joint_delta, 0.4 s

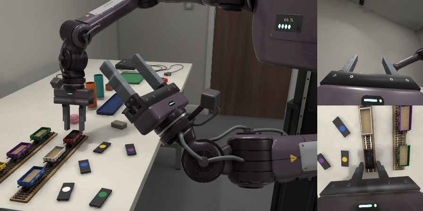R joints 97 79 -122 81 -56 10 -120, 453 -523 57, 16 10 -98, 55 -83 0, 38. L joints 32 7 -46 73 -12 51 -148, 548 -145 328, 16 -73 66, -97 -25 -5, 75. Torso joints 754. Camera 864 256 446, -66 -66 -35, -71 71 0

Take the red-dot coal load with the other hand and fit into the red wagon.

R565544548538390476482522
